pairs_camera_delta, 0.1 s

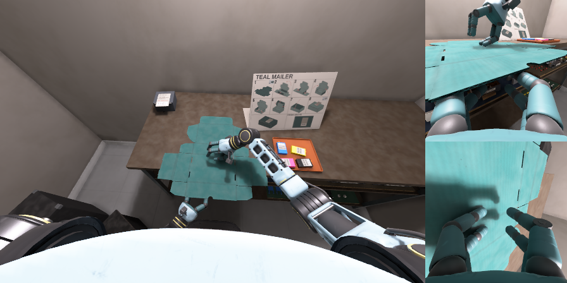R 0 62 710, -67 38 64, -74 -41 -53, 32, tips 19 -23 131, 19 25 131, -19 25 131, -19 -23 131. L -48 238 664, 58 -66 48, 81 48 -32, 32, tips 19 24 131, 19 -24 131, -19 -24 131, -19 24 131. Base. Head 4 56. Camera 1454, 0 -56 -83

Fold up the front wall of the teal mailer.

R: position x=-1 y=-8 z=+17 rotation rx=+0.1 ry=+0.5 rz=+0.7 grip=+17 thumb thumb_x=-1 thumb_y=-16 thumb_z=+2 index index_x=+0 index_y=+0 index_z=+0 middle middle_x=+0 middle_y=+0 middle_z=+0 ring ring_x=+0 ring_y=-19 ring_z=+2 | L: position x=+0 y=-1 z=+1 rotation rx=-0.2 ry=+0.0 rz=+0.0 grip=+1 thumb thumb_x=+0 thumb_y=+0 thumb_z=+0 index index_x=+0 index_y=-1 index_z=+0 middle middle_x=+0 middle_y=+0 middle_z=+0 ring ring_x=+0 ring_y=+0 ring_z=+0
